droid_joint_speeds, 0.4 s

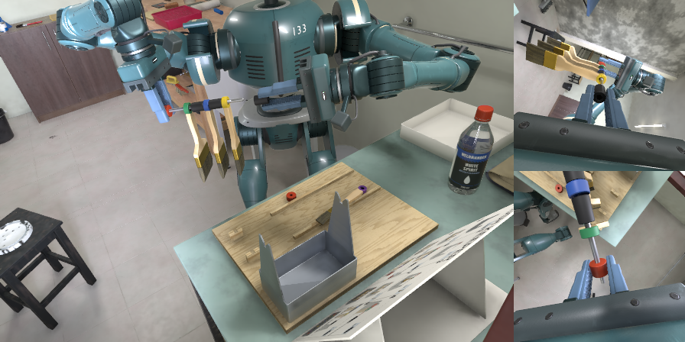R joints 138 55 -112 101 -57 95 -33, 418 -254 1114, 5 13 -99, 98 -21 2, 23. L joints 83 32 -68 88 -32 54 -145, 465 -46 1139, -20 -97 -15, 7 -17 98, 17. Torso joints 331. Base. Camera 1069 -49 1433, -79 -5 -61, 4 99 -13

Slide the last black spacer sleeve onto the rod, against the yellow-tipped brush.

[0.00, 0.00, 0.00, 0.00, 0.00, 0.00, 0.00, 1.00, -0.01, -0.03, 0.03, -0.03, 0.02, 0.01, -0.02, 0.99, 0.000, 0.000, 0.000, 0.000]
